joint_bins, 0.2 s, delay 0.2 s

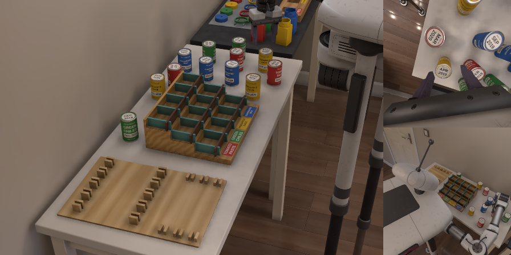R joints 87 100 -76 111 -76 99 -115, 626 -221 143, 0 0 -100, 62 79 0, 64. Torso joints 594. Base. Camera -311 1406 1056, 51 -64 -57, -80 -61 -3

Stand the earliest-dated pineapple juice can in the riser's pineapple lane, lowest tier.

128 128 128 128 128 128 128 148 128 131 119 128
